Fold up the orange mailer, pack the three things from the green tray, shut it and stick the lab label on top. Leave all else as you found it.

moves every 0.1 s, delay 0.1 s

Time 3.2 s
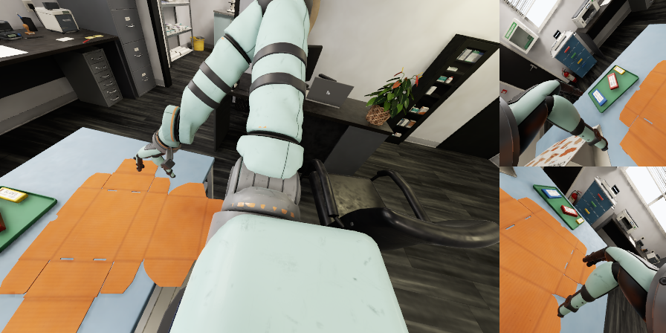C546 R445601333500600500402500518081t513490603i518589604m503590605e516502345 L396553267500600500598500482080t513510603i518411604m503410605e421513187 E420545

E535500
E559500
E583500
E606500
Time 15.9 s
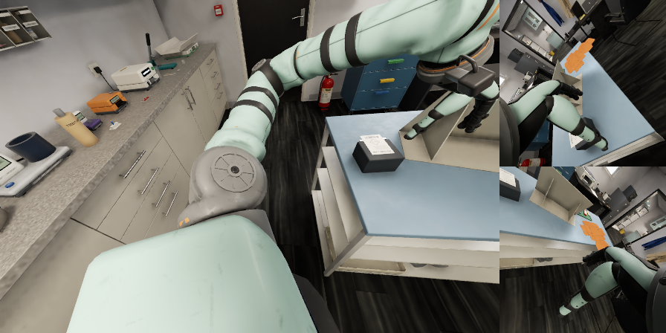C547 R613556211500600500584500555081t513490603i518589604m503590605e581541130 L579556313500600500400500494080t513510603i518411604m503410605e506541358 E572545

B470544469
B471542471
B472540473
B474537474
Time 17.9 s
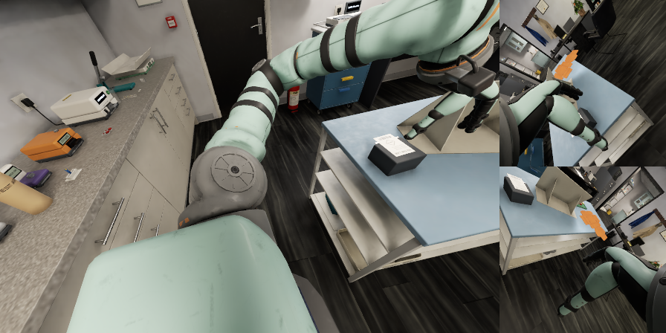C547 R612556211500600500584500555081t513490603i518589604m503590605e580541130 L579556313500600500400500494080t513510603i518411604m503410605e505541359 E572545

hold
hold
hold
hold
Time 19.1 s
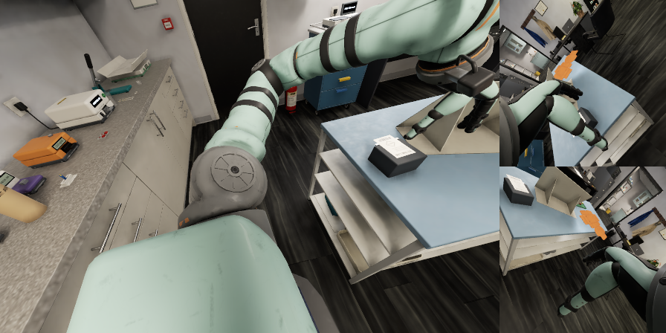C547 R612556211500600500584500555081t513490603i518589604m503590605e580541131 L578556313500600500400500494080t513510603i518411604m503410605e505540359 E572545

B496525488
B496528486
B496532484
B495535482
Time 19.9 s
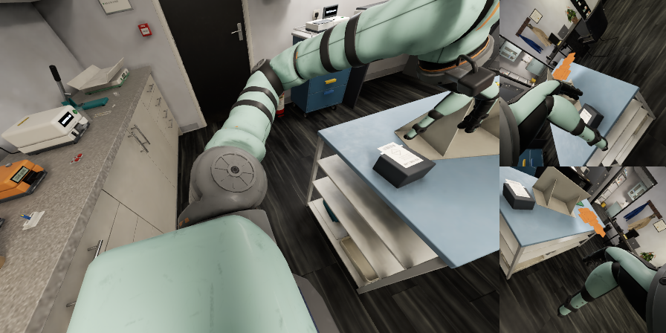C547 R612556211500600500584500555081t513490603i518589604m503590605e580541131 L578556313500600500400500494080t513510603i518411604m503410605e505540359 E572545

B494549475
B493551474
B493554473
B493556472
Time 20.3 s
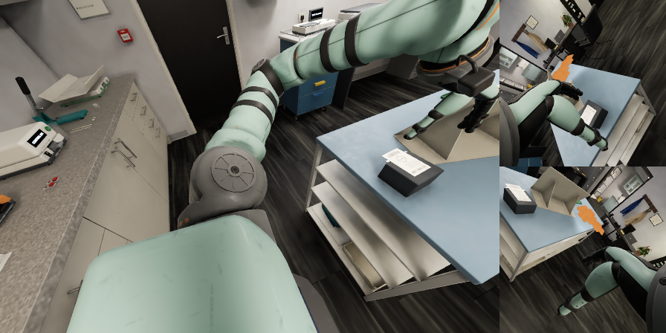C547 R612556211500600500584500555081t513490603i518589604m503590605e580541131 L579556313500600500400500494080t513510603i518411604m503410605e505540359 E572545

B493558470
B493561469
B492563469
B492565468
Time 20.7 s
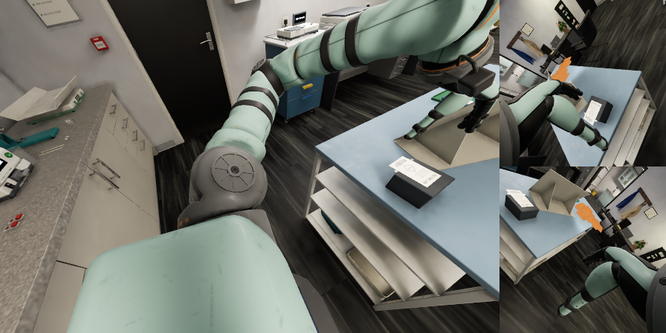C547 R612556211500600500584500555081t513490603i518589604m503590605e580541131 L579556313500600500400500494080t513510603i518411604m503410605e505540359 E572545

B492566466
B492568465
B492569465
B492570465
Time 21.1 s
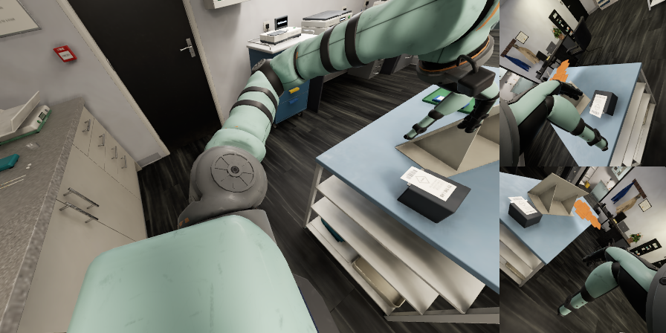C547 R613556211500600500584500555081t513490603i518589604m503590605e581541131 L579556313500600500400500494080t513510603i518411604m503410605e505541359 E572545

B491572464
B491572463
B492572463
B492574463
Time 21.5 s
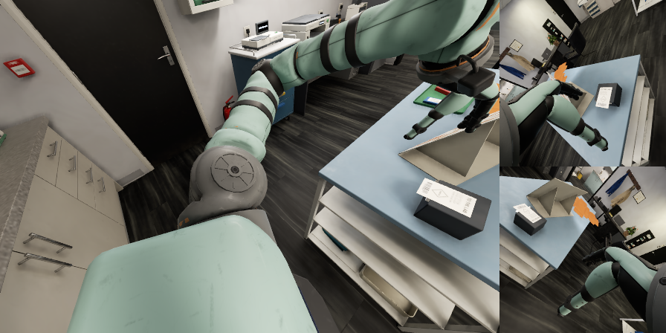C547 R613555211500600500584500555081t513490603i518589604m503590605e581541131 L579556313500600500400500494080t513510603i518411604m503410605e505540359 E572545

B491574463
B491574463
B491574463
B491574462
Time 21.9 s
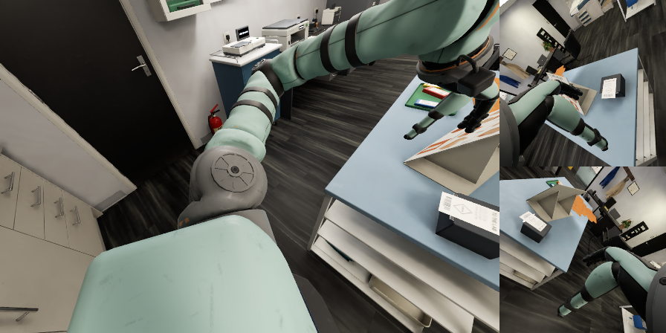C547 R612556211500600500584500555081t513490603i518589604m503590605e581541131 L579556313500600500400500494080t513510603i518411604m503410605e505540359 E572545

B492574462
B492574463
B491573463
B491572464
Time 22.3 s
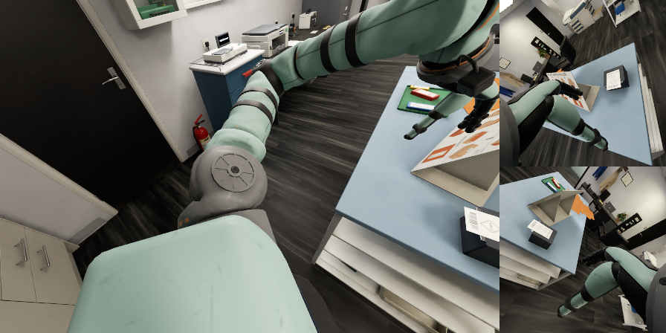C547 R613556211500600500584500555081t513490603i518589604m503590605e581541130 L579556313500600500400500494080t513510603i518411604m503410605e505541358 E572545

B492572464
B492570464
B492568465
B492568466
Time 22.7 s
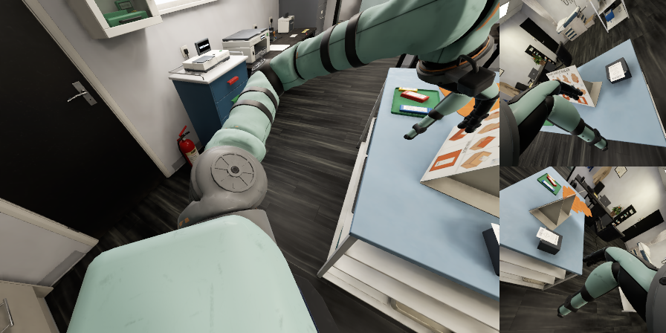C547 R613556211500600500584500555081t513490603i518589604m503590605e581541130 L579556313500600500400500494080t513510603i518411604m503410605e505541358 E572545

B492566467
B492564468
B492562469
B493561469
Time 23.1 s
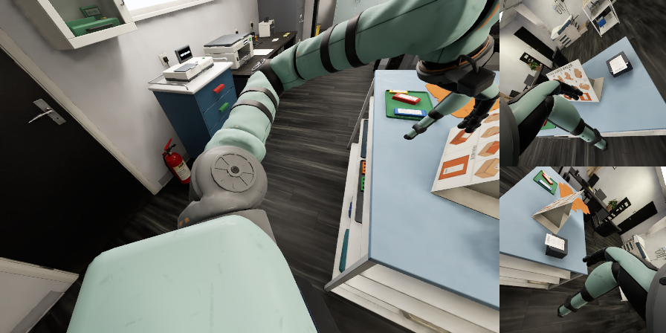C547 R613556211500600500584500555081t513490603i518589604m503590605e581541130 L579556313500600500400500494080t513510603i518411604m503410605e505540358 E572545

B493559470
B493556471
B493554473
B493551474
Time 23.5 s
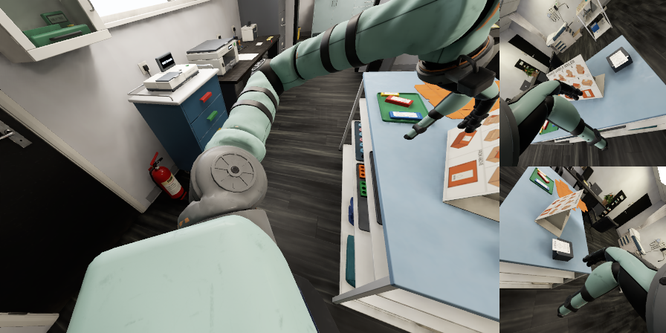C547 R612556211500600500584500555081t513490603i518589604m503590605e581541130 L579556313500600500400500494080t513510603i518411604m503410605e505540358 E572545

B494548475
B494546477
B494544478
B495540480
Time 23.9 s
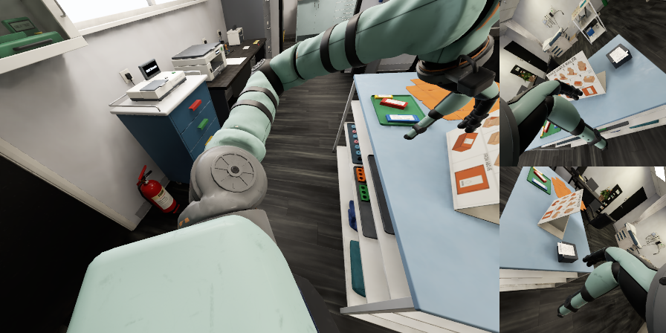C547 R612556211500600500584500555081t513490603i518589604m503590605e581541130 L579556313500600500400500494080t513510603i518411604m503410605e505540358 E572545

B495537481
B495534483
B496531484
B497528486
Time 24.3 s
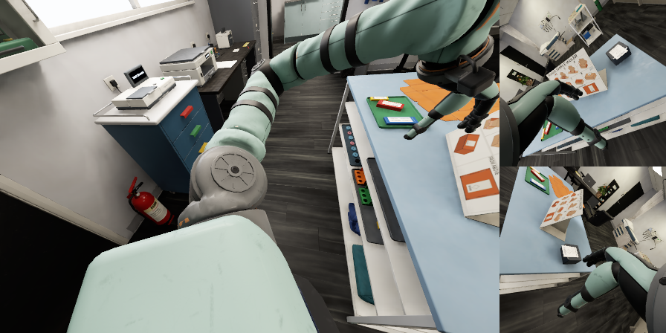C547 R612555211500600500584500555081t513490603i518589604m503590605e581541130 L579556313500600500400500494080t513510603i518411604m503410605e505540358 E572545

B497525488
B497522489
B497518490
B498514492
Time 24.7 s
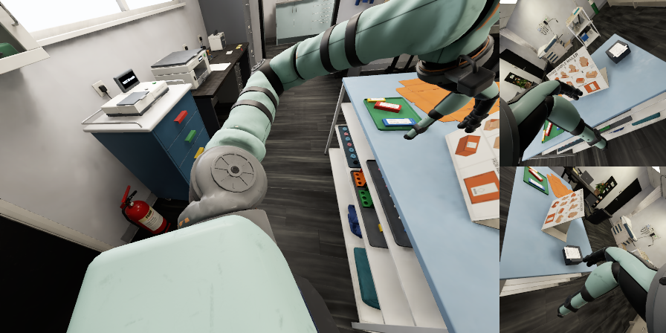C547 R612555211500600500584500555081t513490603i518589604m503590605e581541129 L579556313500600500400500494080t513510603i518411604m503410605e505540357 E572545

B498511495
B499508497
B500504498
hold
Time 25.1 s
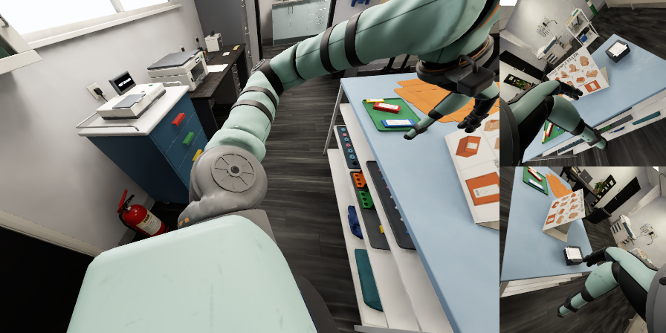C547 R612555211500600500584500555081t513490603i518589604m503590605e581541130 L579556313500600500400500494080t513510603i518411604m503410605e505540358 E572545

hold
hold
hold
hold
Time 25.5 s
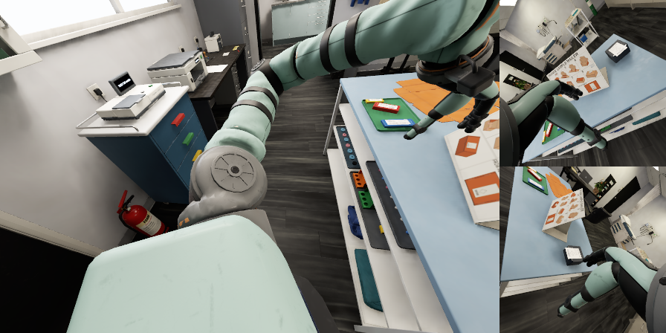C547 R612556211500600500584500555081t513490603i518589604m503590605e580541131 L578556313500600500400500494080t513510603i518411604m503410605e505540359 E572545

hold
hold
hold
hold
B501501500
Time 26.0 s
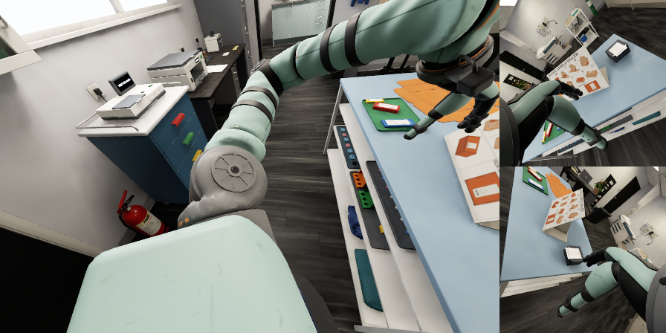C547 R612556211500600500584500555081t513490603i518589604m503590605e580541130 L578556313500600500400500494080t513510603i518411604m503410605e505540359 E572545

B502504499
B502508498
B504512498
B505515497
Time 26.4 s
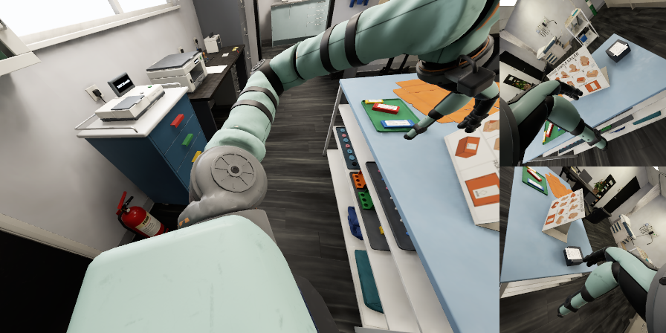C547 R612556211500600500584500555081t513490603i518589604m503590605e581541131 L579556313500600500400500494080t513510603i518411604m503410605e505541359 E572545

B506518497
B508521496
B509524495
B510527495
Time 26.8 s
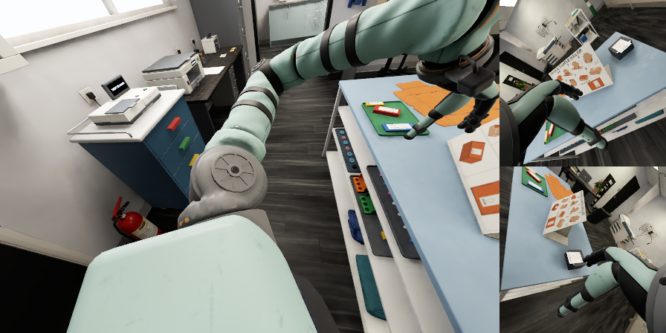C547 R612556211500600500584500555081t513490603i518589604m503590605e581541131 L579556313500600500400500494080t513510603i518411604m503410605e505541359 E572545

B511530494
B512533493
B513536493
B515539493
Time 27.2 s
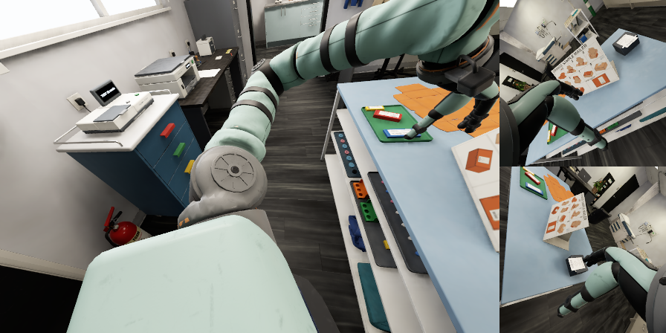C547 R612556211500600500584500555081t513490603i518589604m503590605e581541131 L579556313500600500400500494080t513510603i518411604m503410605e505540359 E572545

B516542492
B516544491
B517547491
B518550491
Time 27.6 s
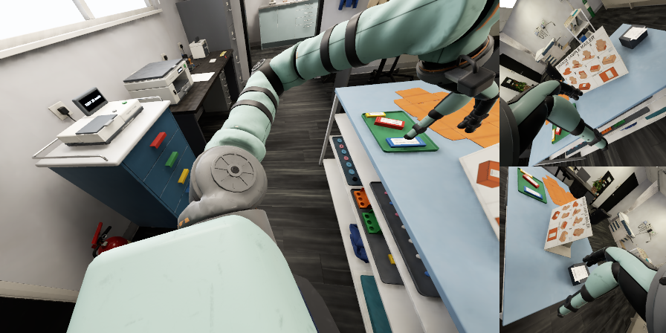C547 R612556211500600500584500555081t513490603i518589604m503590605e580541131 L579556313500600500400500494080t513510603i518411604m503410605e505540359 E572545

B519552490
B520554489
B521555489
B522558489
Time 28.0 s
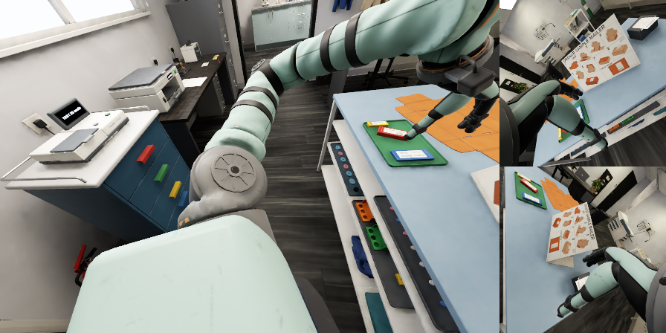C547 R612556211500600500584500555081t513490603i518589604m503590605e581541131 L579556313500600500400500494080t513510603i518411604m503410605e505540359 E572545

B522560488
B523562488
B524563488
B524564487
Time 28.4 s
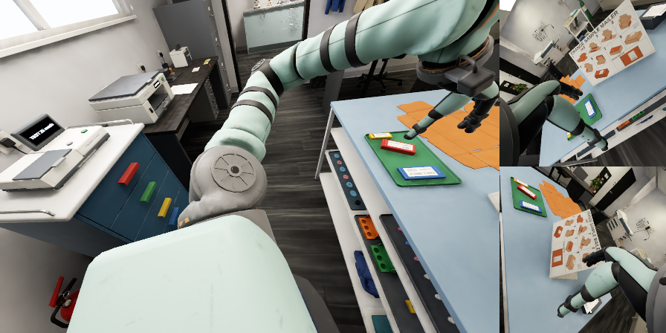C547 R612556211500600500584500555081t513490603i518589604m503590605e581541131 L579556313500600500400500494080t513510603i518411604m503410605e505540359 E572545

B524565487
B525566487
B526568487
B526569487
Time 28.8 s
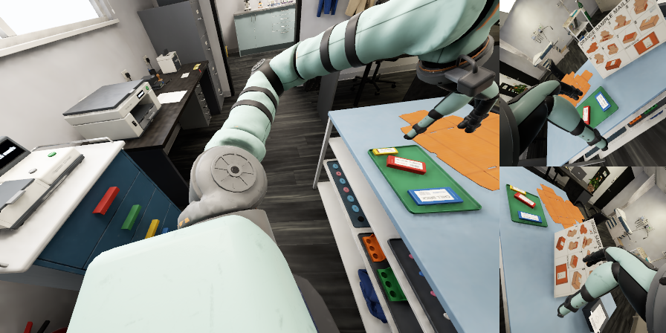C547 R612556211500600500584500555081t513490603i518589604m503590605e581541131 L579556313500600500400500494080t513510603i518411604m503410605e505540359 E572545

B526569486
B526569486
B526570487
B526570487
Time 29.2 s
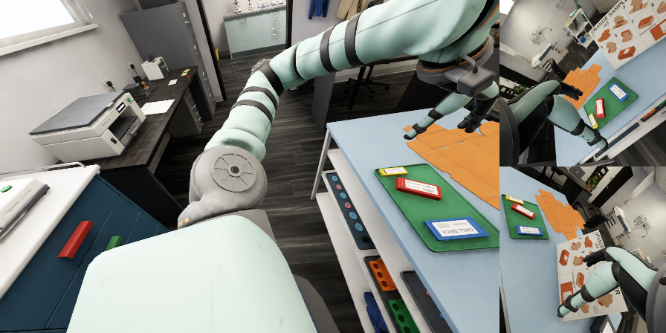C547 R612556211500600500584500555081t513490603i518589604m503590605e581541127 L579556313500600500400500494080t513510603i518411604m503410605e504540355 E572545

B526570486
B526570486
B526570486
B526569486
